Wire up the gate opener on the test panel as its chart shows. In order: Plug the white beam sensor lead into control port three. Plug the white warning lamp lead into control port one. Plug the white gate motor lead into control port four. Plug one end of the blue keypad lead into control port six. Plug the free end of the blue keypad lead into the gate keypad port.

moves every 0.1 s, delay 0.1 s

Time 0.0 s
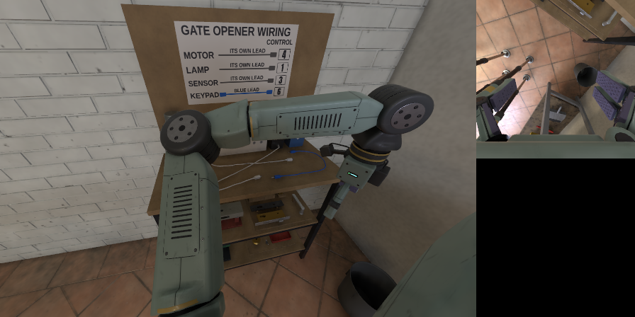C535 R567582320500600503572498569120e478538321 E469535

hold
B501499497
B504497489
B507494478
B511491466
B514488457
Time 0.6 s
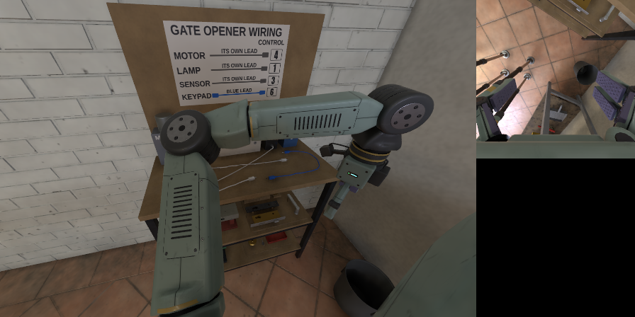C535 R567582320500600503572498569120e478538321 E469535

B517484447
B519482439
B521481434
B522480429
B523479426
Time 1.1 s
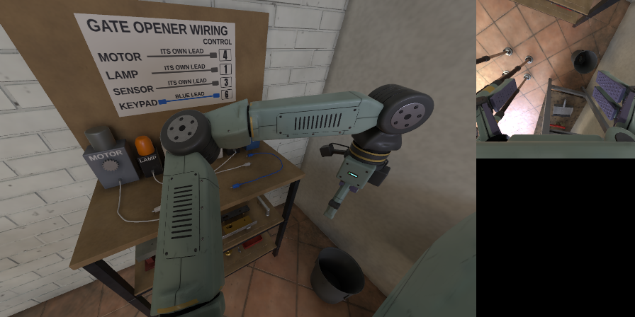C535 R567581320500600503572498569120e478538321 E469535

B524478424
B523478425
B523478426
B522479430
B520482437
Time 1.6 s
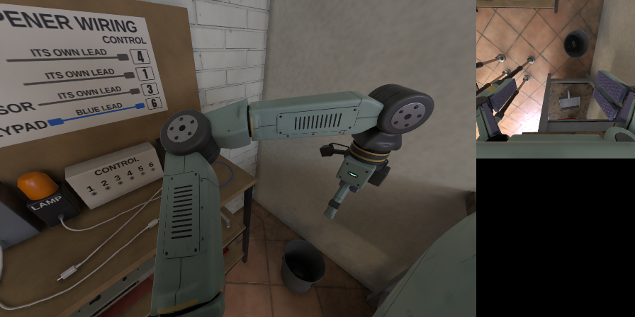C535 R567582320500600503572498569120e478538321 E469535

B518484442
B515486451
B513488459
B509492470
B505495483
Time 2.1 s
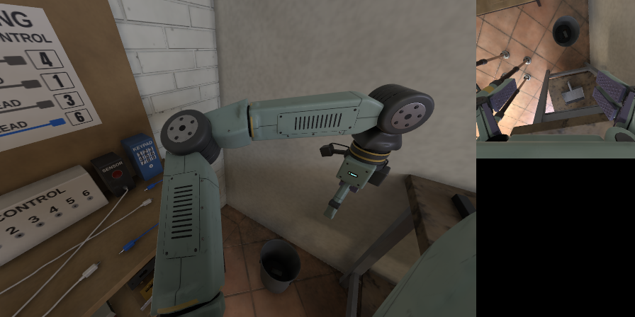C535 R567582320500600503572498569120e478538320 E469535

B502498494
hold
hold
hold
hold
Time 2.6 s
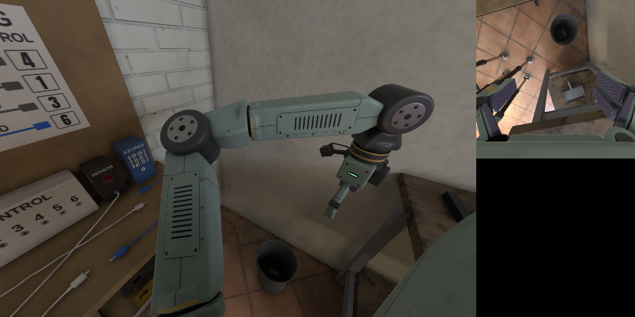C535 R567582320500600503572498569120e478538321 E469535

E502500
E516499
E542496
E576493
E607491
E631489
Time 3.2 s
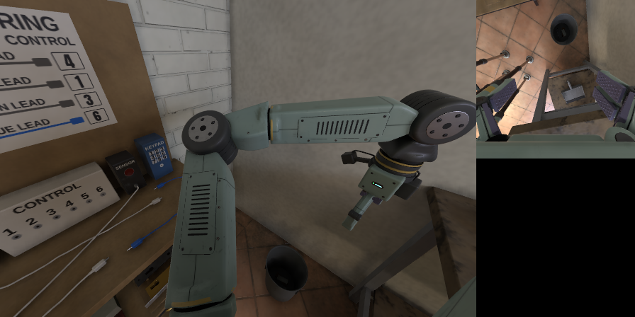C534 R584582305501600503585498553120e498538324 E481534

E644488
E645488
E633489
E610491
E578494
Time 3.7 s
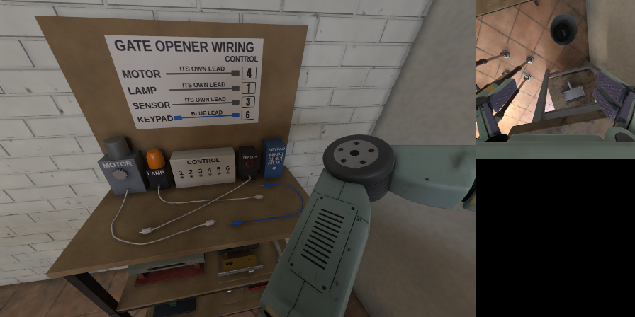C530 R615583228503600502598498481120e564539301 E524530

hold
hold
hold
hold
hold
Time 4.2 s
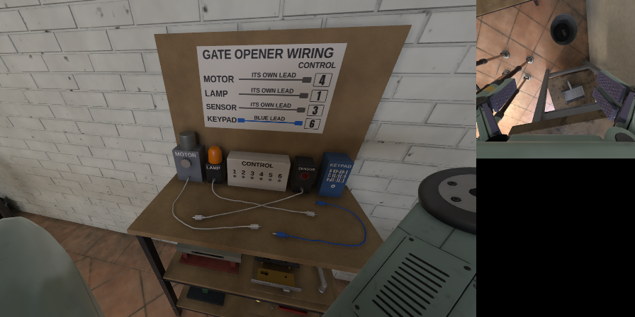C530 R613584205503600501592498462120e578540286 E536529

hold
hold
R499500502500498500460e501503502
R498500506501496500460e502507504
R496500511502493499460e501508506
R494500515503491499460e495503509
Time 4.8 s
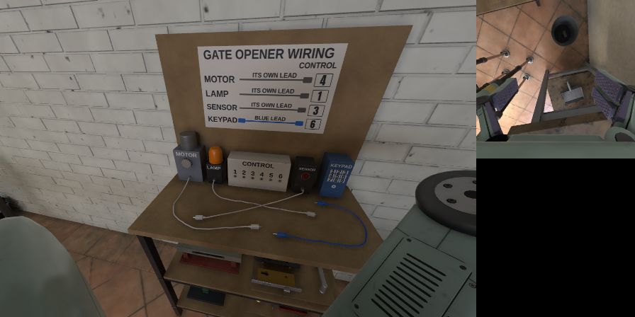C530 R612584208503600503595498467110e578542288 E536529

R491500520503489499460e489497513
R488500525503488500460
R485500531503488500460
R483501535503488500460
R479501539503488500460e471499527
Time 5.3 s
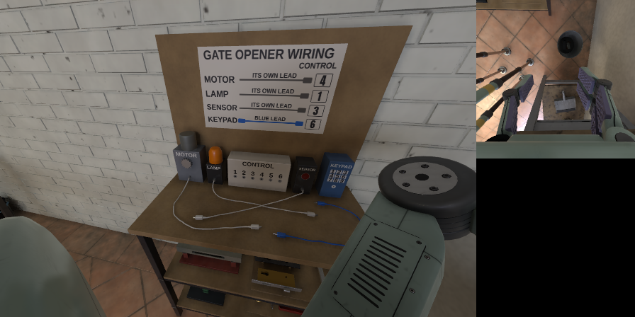C530 R605584222503600509599498489065e568540299 E536529

R475501543504488500463e465499529
R472501545504488501500e457495528
R471501545504488501500e455496527
R470502544503488501500e456503526
R469502544503488501500e455507525
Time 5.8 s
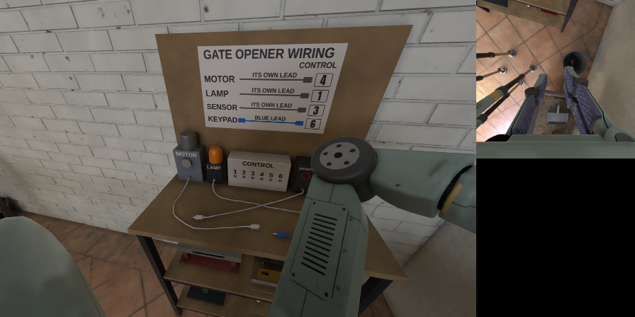C529 R589585246501599515599498511028e545540314 E536529

R468502543504488502500e449502520
R467502542504488502500e445499515
R466503542504488502500e437494509
R466503541503488502500e435496504
R465503540503488502500e433495497
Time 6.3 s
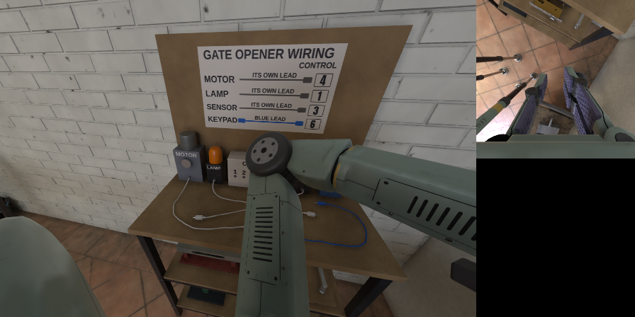C530 R571586269495598520594498534028e513540321 E536529

R465503540503488502500e436499494
R464502538503488502500e438499488
R463503539503488503500e439503485
R463504539503488503500e441500478
R463504538503488502500e445502475
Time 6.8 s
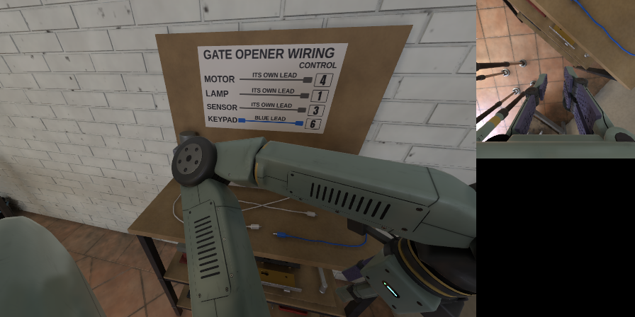C530 R551588290486596523584499554028e478541314 E536529

R462504537504488502500e449500470
R462504537503488503500e456504472
R461504537503487503500e461509475
R461505536503488503500e466509475
R461505536503488503500e470506474
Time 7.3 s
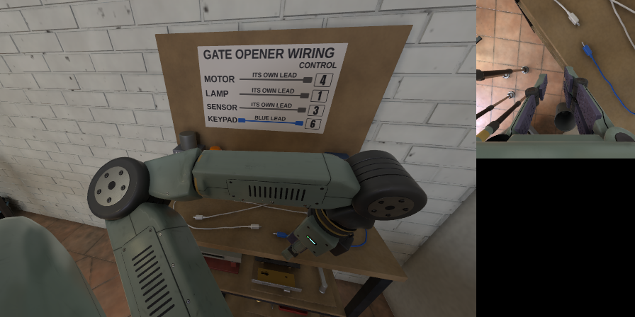C530 R531590307478595523571499571028e457544302 E536529

R461505535503488503500e474502473
R461506535503488503500e478502475
R459506535503488503500e481501476
R459506535502488503500e485503481
R460507534502489503500
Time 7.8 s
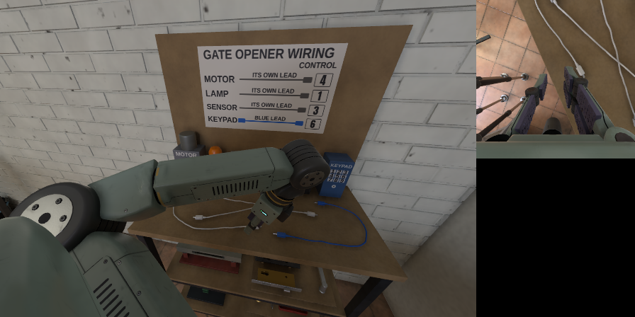C529 R507594328467592519551500586028e442547286 E536529

R460508533502488503500
R460508532502488504500e495496488
R464509528502488504500e498494492
R467508525502488504500
R470509523502488503500
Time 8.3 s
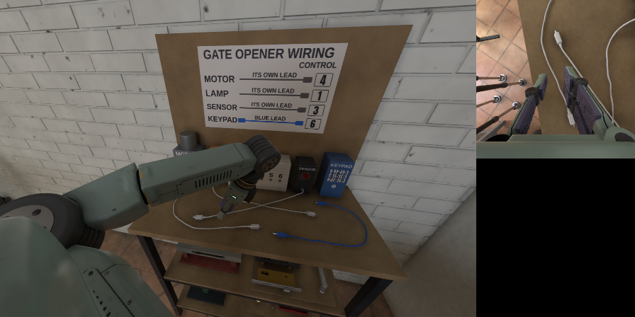C529 R486599343458590512529501596028e439547281 E536529

R474509520502489503500
R478509516501489504500
R482509513501488504500
R486509510501489503500
R489508506501490503500
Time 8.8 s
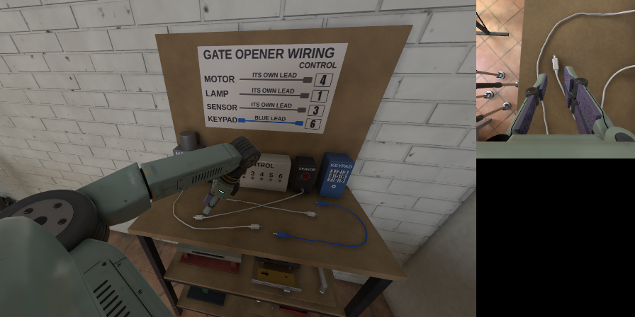C530 R474604351451587503507500600028e441548284 E536529

R494506503501492503500
R498504502500495502500
R499502501
hold
hold
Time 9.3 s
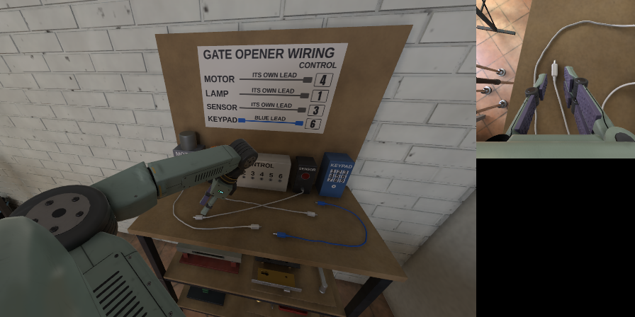C529 R472606352449586499499500600028e442549286 E536529

hold
R495508499
R490515498
R490519498
R494519499
R497515500
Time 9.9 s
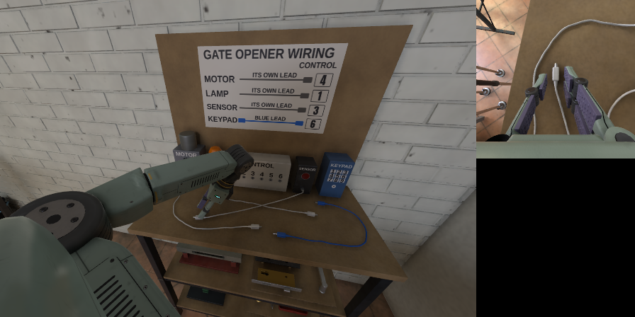C529 R469612351449586499499500600028e440552285 E536529

R498509500
hold
hold
R500504500500500500478
hold
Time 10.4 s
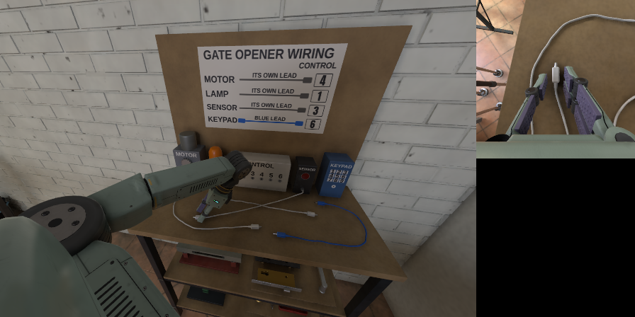C529 R468615351448586500499499600028e439553285 E536529

hold
hold
hold
hold
hold
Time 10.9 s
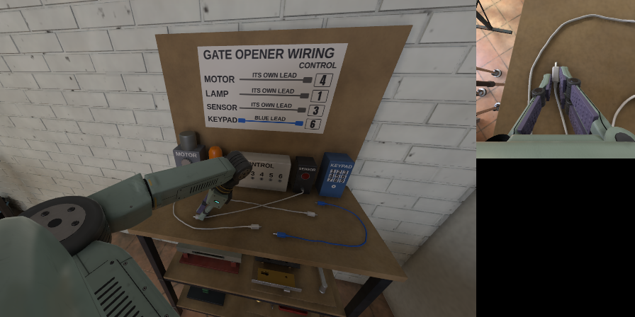C529 R468615352448586501499499600012e439553285 E536529

hold
R500502499
R500499499498502500500
R500495499499508500500
R501488500500514500500
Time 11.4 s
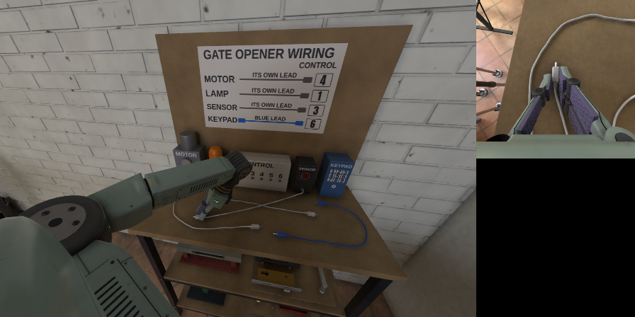C530 R468614351448586501502500600012e439552284 E536529

R504483502500517500500
R508479504500518500500
R512479506500519500500
R516480506500520500500
R519482507500520500500
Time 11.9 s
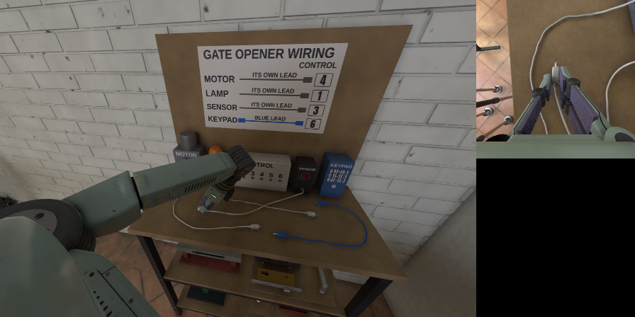C529 R472604353451586518535500594012e438548279 E536529

R521484509500519500500e500500501
R523487510500519500500
R524489510500520500500
R524492510500519500500
R525493511500519499500
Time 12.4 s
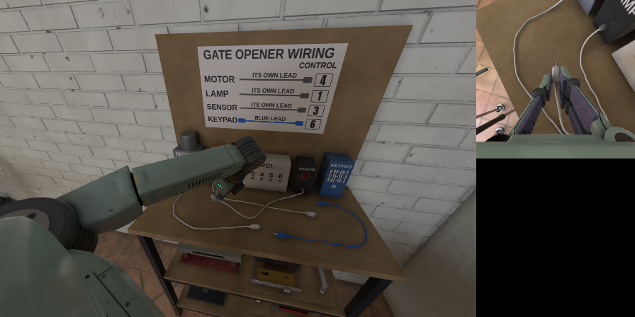C530 R485597358461585534567500575012e439548280 E536529

R525496512500519499500
R526497512500520500500
R526499513500520500500
R525501513500519500500
R524503513500519499500
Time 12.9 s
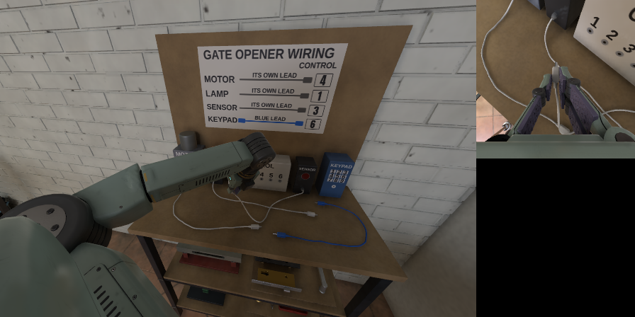C529 R497595364475586545587501549012e440550284 E536529

R523505514500519499500
R522506515501519500500
R520509516501519500500
R517510517500520500500
R513510518500520499500
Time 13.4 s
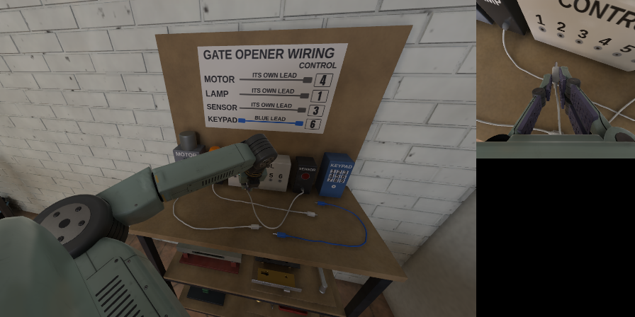C529 R510599374494586551599501511012e441558291 E536529

R508507515500517499500
R504504510501514500500
R502501507501510500500
R500500506
R500500504
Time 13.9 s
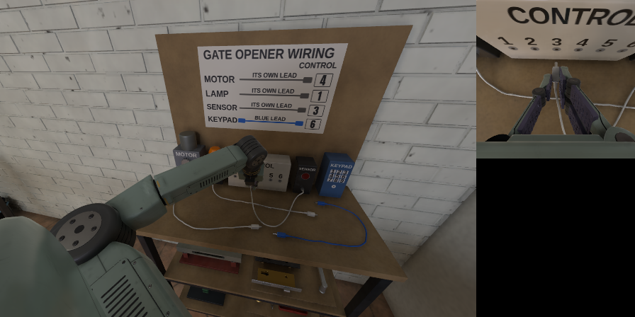C530 R514601380508586551599500484012e440564292 E536529

hold
hold
hold
hold
R501500507
R502500513
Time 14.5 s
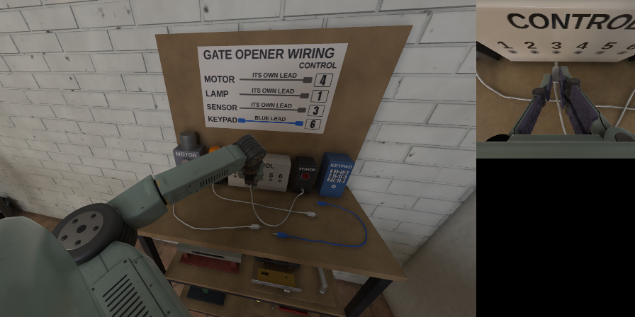C530 R514601381508586551599500485012e441564293 E536529

R503500512
R502500508
R501499507
R501500508
R502500509
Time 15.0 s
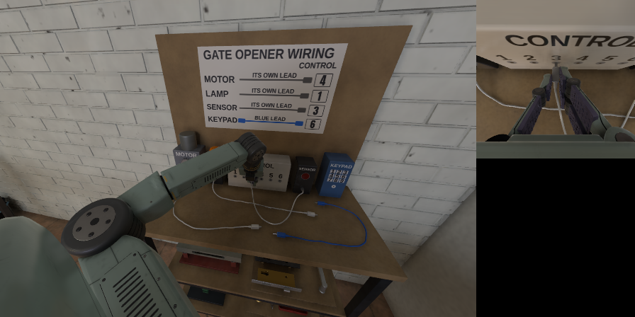C529 R515601386508586550599500484012e443564297 E536529

R502500510
R501500509
hold
R500500502
R499500499
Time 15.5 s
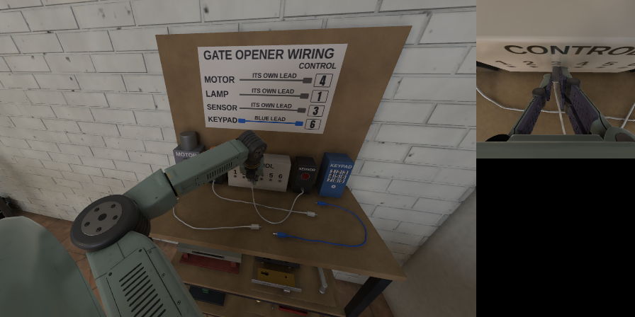C529 R515601388508587550599500485012e444564298 E536529

R499500498
hold
hold
R500499499500500500516
hold
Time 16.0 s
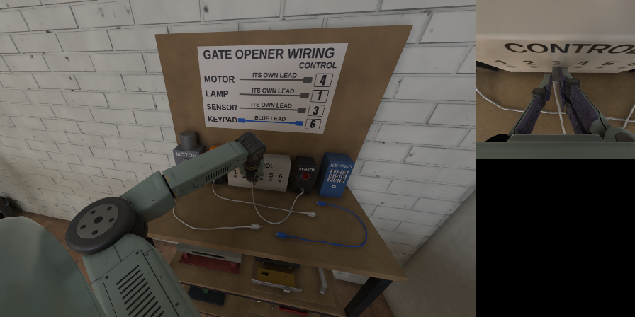C530 R515601387508586551599500484012e443564297 E536529

hold
hold
hold
hold
R500499499
R500497498500501500500
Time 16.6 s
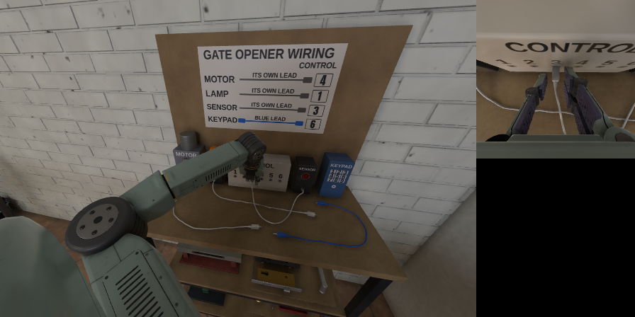C530 R515601387508586551599500484028e443564297 E536529

R500494496500505500500
R502490493500512500500
R507487489500516500500
R512486486500518500500
R516487485499519500500
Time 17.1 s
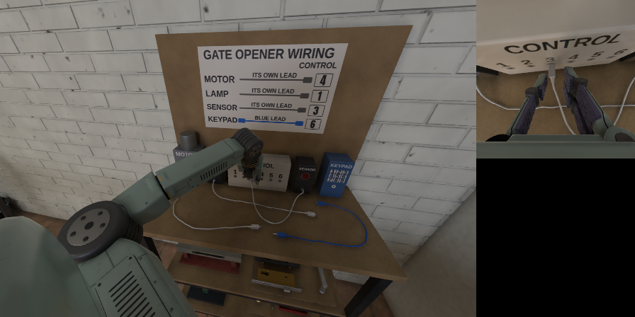C530 R517596383517585549594500467028e441565294 E536529

R520489484499520500500
R523492484500519500500
R525494485500519500500
R525496485500519499500
R526498486500519499500
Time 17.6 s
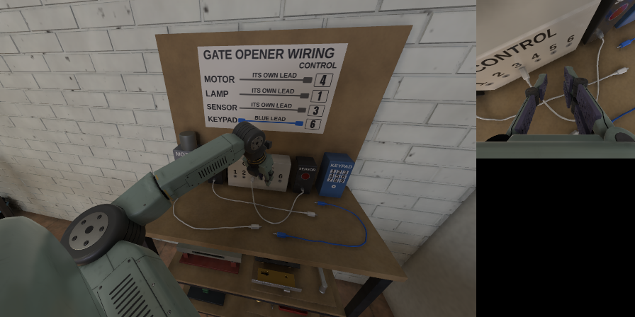C529 R529591375533586539576500435028e442568297 E536529

R526500486500519500500
R525501487500519500500
R526503487499519500500
R526504487499519500500
R526506488500519500500
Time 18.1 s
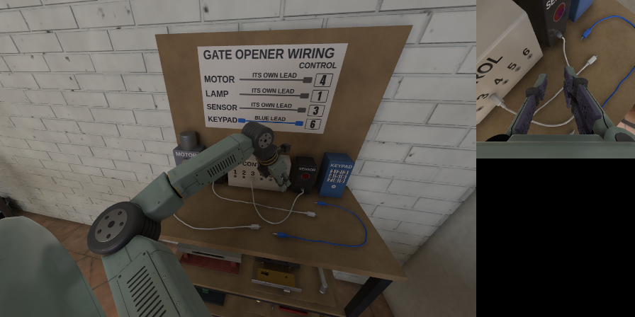C530 R543592368545586525548500412028e448572304 E536529

R525508488500519500500
R524510488500519500500
R523512490500518499500
R521514491500519499500
R517515492500519500500
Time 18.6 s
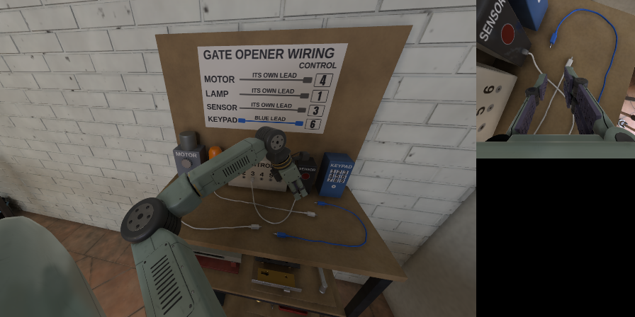C529 R556596362551585509517500401028e454577310 E536529

R512514494500518500500
R508513496500519500500
R504511498500517500500
R503508499500514500500
R501504499500509500500
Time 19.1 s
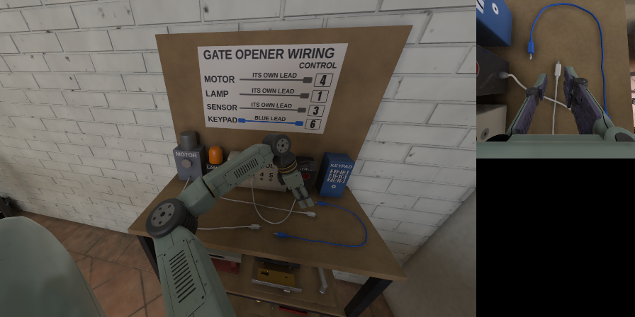C530 R562604359551585489479500402028e462584317 E536529

hold
R500500500
hold
hold
R505508499
R510516497
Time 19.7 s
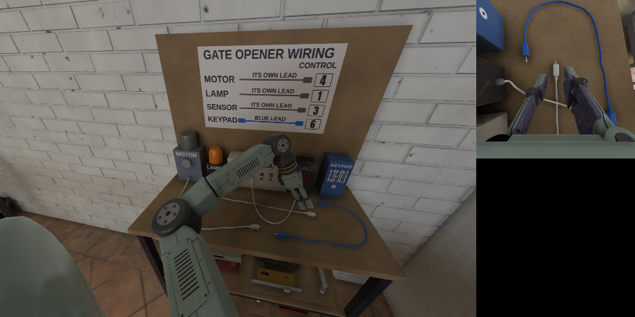C529 R563606359550585487474500403028e463585317 E536529

R510520497500499500500
R506520498
R503515499
R501509499
hold
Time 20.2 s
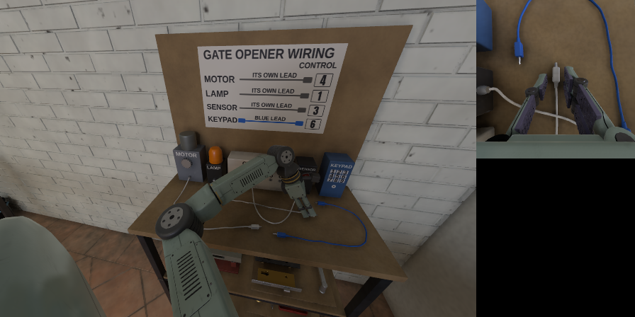C530 R566615358550585487475500403028e464589317 E536529

R500501500
hold
hold
R500501500500500500479
hold
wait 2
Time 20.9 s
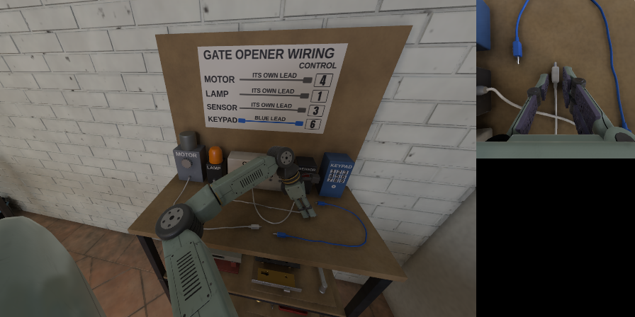C529 R566615358550585487475500403016e464589317 E536529

hold
hold
hold
hold
R500499500500499500500
R500496501500497500500
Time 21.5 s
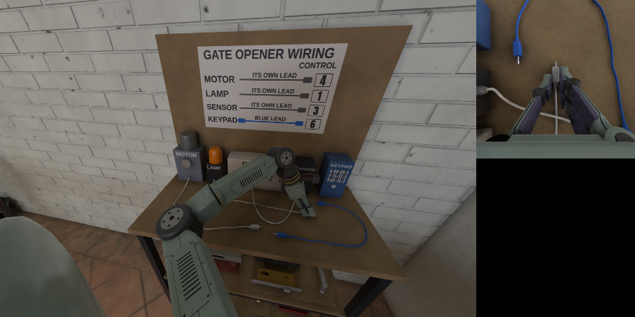C529 R566615358550585487475500403012e463589317 E536529

R498490501500493500500
R495484501500488500500
R489480503500484500500
R481478504500482500500
R474479505500481500500
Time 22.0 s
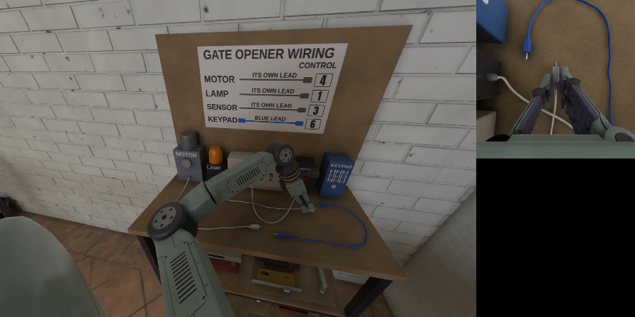C530 R562607359552586498495500400012e457584313 E536529

R470481506500481500500
R468484507500482500500
R466487507500482500500
R464490508500481500500
R465492508500482500500
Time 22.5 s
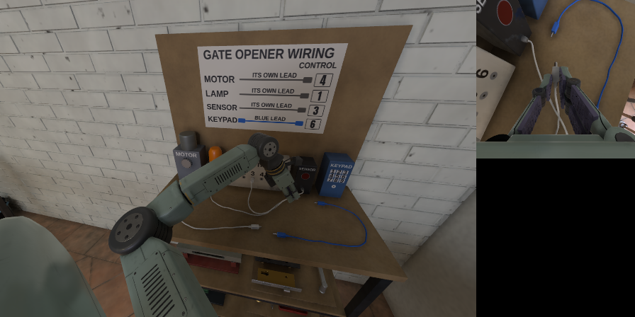C530 R545598362550585516531500405012e445578301 E536529

R465493508499482500500
R464495508499481500500
R464496509500482501500e486498481
R464497510500481501500e487497481
R464499509500481500500e487494479
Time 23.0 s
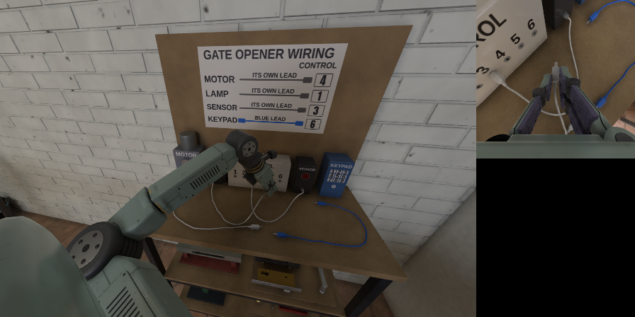C529 R527595366542585531559500419012e438576292 E536529

R463500510500481500500e488495480
R464502511500482501500
R465504512500482501500
R465506513500481500500
R466507515500481500500
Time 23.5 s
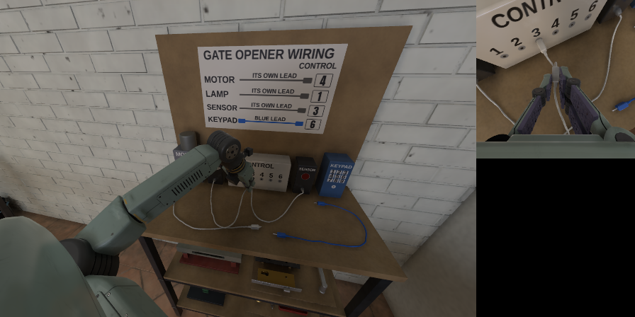C530 R506596372527586544585500448012e431574281 E536529

R471509517501481501500
R479511519501481501500
R488510518500483500500
R496506513500487500500
R499502509500491501500
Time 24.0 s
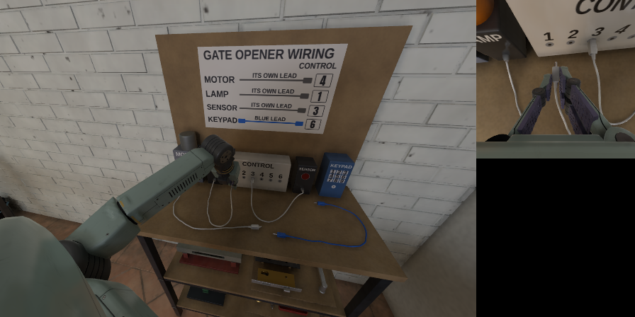C530 R494601380513586550597500476012e432572281 E536529

R501500507
R501500504
hold
hold
R502499508
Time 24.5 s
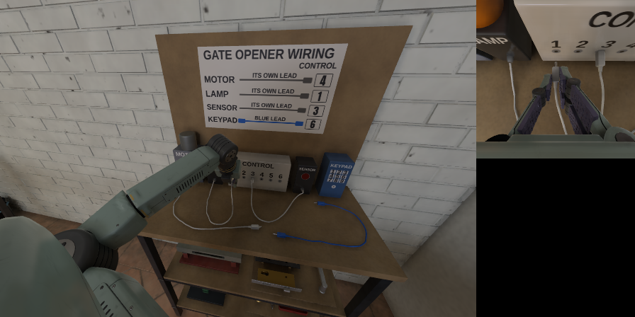C530 R494602383508586551599501484012e434570284 E536529

R503499515500500499500
R503500513
R502500509501500500500
R502500507
R502500508
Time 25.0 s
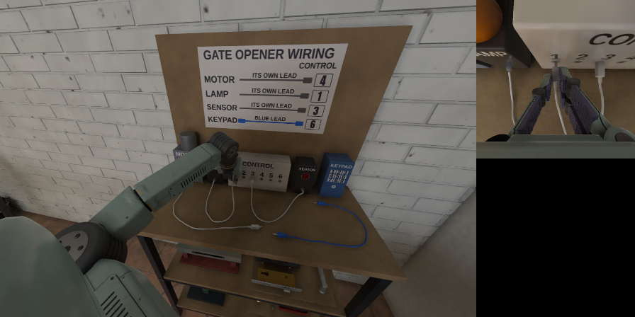C529 R495601389508586551599500484012e436570288 E536529

R502500510
R502500511
R502500509
hold
R501500503
